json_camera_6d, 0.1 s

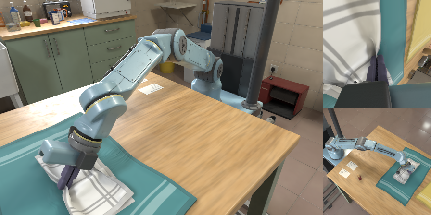R -210 165 498, -45 89 6, -62 -26 -74, 2. Base. Camera 415, -2 -86 -52
{"arm": {"position": [-0.210, 0.165, 0.498], "rotation": [0.647, 0.369, -0.668, -0.617, -0.261, -0.742], "gripper": 0.002}, "base": [0.000, 0.000, 0.000]}

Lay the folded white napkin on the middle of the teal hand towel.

{"arm": {"position": [-0.209, 0.164, 0.498], "rotation": [0.646, 0.370, -0.668, -0.618, -0.260, -0.742], "gripper": 0.016}, "base": [0.000, 0.000, 0.000]}
